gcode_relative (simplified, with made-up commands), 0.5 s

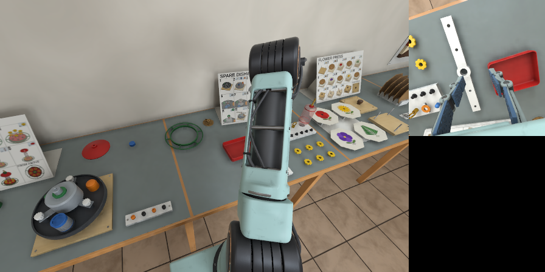R 473 -371 110, -1 1 -100, -1 100 1, 60. Base. Camera -3 110 727, 67 -22 -71, -31 -95 0

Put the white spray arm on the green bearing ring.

G91 G1 X1.3 Y-39.8 Z-39.1
